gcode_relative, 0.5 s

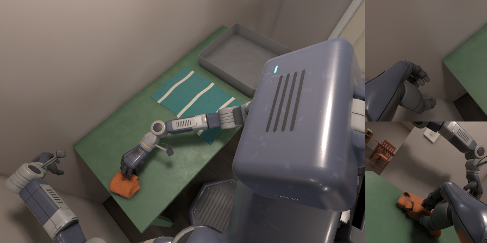R 472 148 854, 9 64 -77, 11 76 64, 10, tips 15 30 125, 21 55 126, 4 55 126, -13 48 122, -28 49 109. L 711 281 942, 0 0 -100, -96 28 0, 39, tips 15 -20 125, 21 -74 125, 4 -73 125, -13 -74 121, -28 -76 109. Base. Camera 109 167 1707, 32 -36 -87, -84 -54 -8

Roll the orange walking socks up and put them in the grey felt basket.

T1 G91 G1 X6.6 Y-28.8 Z79.4 A-1.2 B0.5 C-8.2 S0.0
T1 M100 (thumb) 4.4 28.9 -15.8
T1 M100 (index) -1.5 -15.5 -7.5
T1 M100 (middle) 0.6 -8.8 -4.2
T2 G91 G1 X0.0 Y0.0 Z0.0 A0.0 B0.0 C0.0 S38.4
